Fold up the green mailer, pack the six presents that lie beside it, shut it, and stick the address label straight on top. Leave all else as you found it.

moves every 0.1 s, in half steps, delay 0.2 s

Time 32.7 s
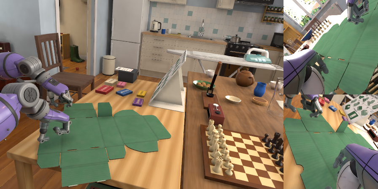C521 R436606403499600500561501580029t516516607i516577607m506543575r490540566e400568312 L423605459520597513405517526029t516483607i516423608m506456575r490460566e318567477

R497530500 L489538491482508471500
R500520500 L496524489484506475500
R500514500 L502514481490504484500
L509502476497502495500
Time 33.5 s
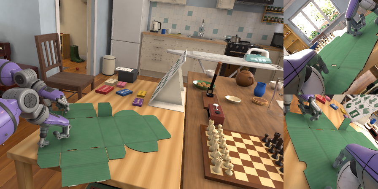C521 R435610403499600500561501580028t516516607i516577607m506543575r490540566e399569312 L423609452537593499411536528029t516483607i516423607m506456575r490460566e311566476

L513452474502496517500
L516458467505492517500
L522466459512494520500t500500499
L525472453517496521500
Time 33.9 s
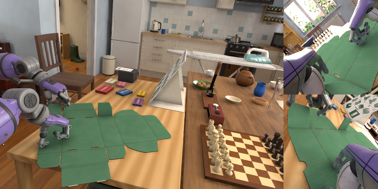C521 R435610403499600500561501579028t516516607i516577607m506543575r490540566e399569312 L424600448525597500406524526029t516484607i516423607m506456575r490460566e318568475

L525486446503498505500
L520506442487498487500
L517528447484498485500
L516540451487498490500
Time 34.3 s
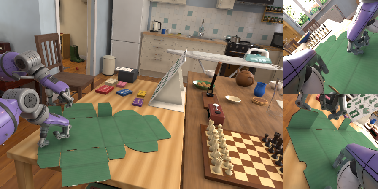C521 R435610403499600500561501580028t516516607i516577607m506543575r490540566e399569312 L429595438518598505404516524029t516483607i516423607m506456575r490460566e331574468

Ri500502502 L514546460491500495500
L511544470491500498500
Ri499502502 L505530484494500498500
L502508497t501501500
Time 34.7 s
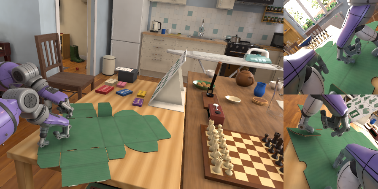C521 R435610403499600500561500580028t516516607i516577607m506543575r490540566e399569312 L432604428524597497405524521028t516483607i516423607m506456575r490460566e329578460

L498474512
R506512499t501501499 L496440525
R535494510500490500500 L494420549502500501500t500501500
R572476522500478500500 L497420574504502501500
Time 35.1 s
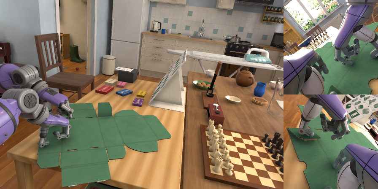C521 R435610403499600501561500580028t516516607i516577607m506543575r490540566e399569312 L432602428526597496406526521029t517483607i516423607m506456575r490460566e328578459

R598474532500470500500i500502500 L515456596508504499500t499500500
R600484531500470500500t499499501i500499499 L528498609510504500500
R563494520500480500500 L526526615510502500500
Ri500499499 L518536616510502500500
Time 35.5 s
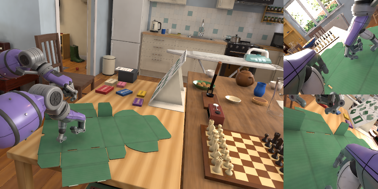C521 R451607408499600500547501588028t517518606i516579609m506543575r490540566e409564317 L433590445526597499406525523029t516484607i516423607m506456575r490460566e331572471

L516536615508502499500
L519536615508502499500
L523540610508500499500
L521544599508500499500
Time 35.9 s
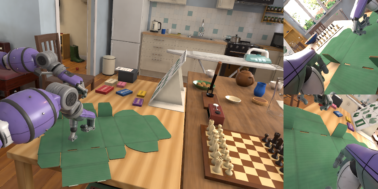C521 R456606409499600500541501591028t516517607i516577608m506543575r490540566e414561321 L438597470525597505406523527029t516484607i516423607m506456575r490460566e330564483

R500500500 L514530560
L504510521503500500500
L500502500503500500500
hold
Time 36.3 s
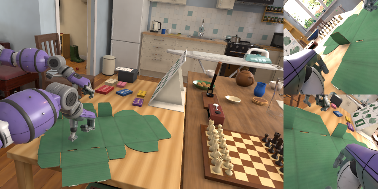C521 R456606409499600500541500591028t516517607i516577607m506543575r490540566e414561321 L441604487526596509407522528029t516484607i516423607m506456575r490460566e333559488

hold
hold
hold
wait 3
R500516500 L500518500
